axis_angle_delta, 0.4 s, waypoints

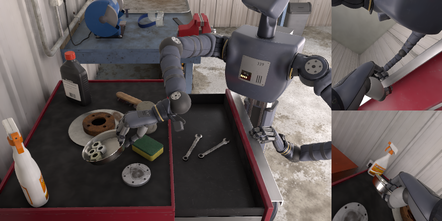R 773 -165 240, 36 -31 -88, 66 -58 48, 0, tips 17 40 123, 20 55 125, 5 51 126, -13 53 122, -27 61 109. L 288 100 72, 61 -79 -5, -2 4 -100, 14, tips 16 -33 123, 21 -61 125, 4 -62 124, -13 -62 121, -28 -60 109. Camera 1272 364 877, -66 -48 -58, -59 81 0

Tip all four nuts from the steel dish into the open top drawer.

right position: -8.0 6.7 1.5; rotation: 0.39 0.38 -0.84 8.9; thumb: 0.0 3.3 -1.9; index: -0.1 -2.3 -1.2; middle: 0.0 -1.0 -0.5; ring: 0.1 -0.5 -0.2; little: 0.0 -0.3 -0.1
left position: -0.2 0.1 0.0; rotation: 0.49 0.86 -0.10 1.1; gripper: 0.0; thumb: 0.4 -3.6 -1.8; index: -0.1 2.1 -0.9; middle: 0.0 1.0 -0.4; ring: 0.0 0.5 -0.2; little: 0.1 0.3 -0.1
